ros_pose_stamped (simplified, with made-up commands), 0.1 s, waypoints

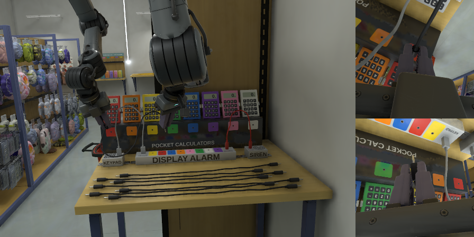R 301 65 948, 13 55 -82, -99 6 -12, 10. L 158 229 941, 47 24 -85, -79 54 -29, 10. Base. Camera -306 -734 1185, 62 75 -22, 76 -65 -4
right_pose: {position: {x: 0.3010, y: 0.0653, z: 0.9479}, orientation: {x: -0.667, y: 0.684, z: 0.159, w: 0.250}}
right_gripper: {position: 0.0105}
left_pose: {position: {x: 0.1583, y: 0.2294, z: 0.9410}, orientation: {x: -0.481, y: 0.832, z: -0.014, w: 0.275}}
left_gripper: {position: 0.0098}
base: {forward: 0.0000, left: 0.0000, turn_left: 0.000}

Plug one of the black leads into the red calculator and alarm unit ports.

right_pose: {position: {x: 0.3039, y: 0.0850, z: 0.8937}, orientation: {x: -0.595, y: 0.712, z: 0.232, w: 0.291}}
right_gripper: {position: 0.0000}
left_pose: {position: {x: 0.1700, y: 0.2460, z: 0.9097}, orientation: {x: -0.474, y: 0.823, z: -0.009, w: 0.312}}
left_gripper: {position: 0.0000}
base: {forward: 0.0001, left: 0.0000, turn_left: 0.001}
